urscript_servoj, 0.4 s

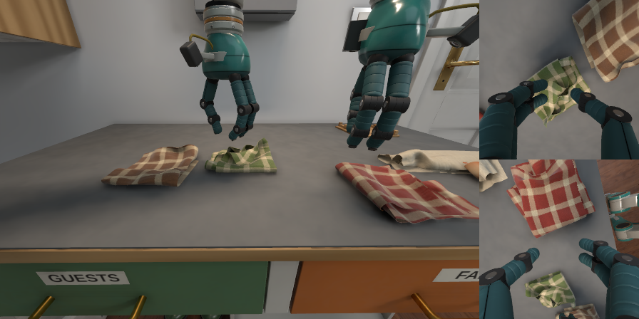R joints 118 73 -90 120 100 -77 -89, 441 -178 278, 1 1 -100, -94 35 -1, 56, tips 0 -37 145, 12 36 147, -12 36 147. L joints 116 42 -83 90 -83 83 125, 515 24 261, 1 0 -100, 60 80 1, 32, tips 0 25 145, 12 -24 147, -12 -24 146. Torso joints 406. Base. Head 0 25. Camera 191 0 345, 91 0 -42, 0 -100 0
servoj([2.0542, 1.2776, -1.5622, 2.0881, 1.7384, -1.3398, -1.5606]) # right
rq_move(142) # right
set_thumb([0.000, -0.037, 0.145]) # right
set_index([0.012, 0.036, 0.147]) # right
set_middle([-0.012, 0.036, 0.147]) # right
servoj([2.0167, 0.7281, -1.4520, 1.5622, -1.4488, 1.4472, 2.1827]) # left
rq_move(190) # left
set_thumb([0.000, 0.025, 0.145]) # left
set_index([0.012, -0.024, 0.147]) # left
set_middle([-0.012, -0.024, 0.146]) # left
set_torso([0.406])
set_base([0.000, 0.000, 0.0000])
set_head([0.0003, 0.4355])

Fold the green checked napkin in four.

servoj([2.0482, 1.3808, -1.5641, 2.1351, 1.7461, -1.3567, -1.3991]) # right
servoj([2.0163, 0.6287, -1.4643, 1.5210, -1.4657, 1.4229, 2.4025]) # left
rq_move(196) # left
set_thumb([0.000, 0.024, 0.146]) # left
set_index([0.012, -0.022, 0.146]) # left
set_middle([-0.012, -0.023, 0.146]) # left
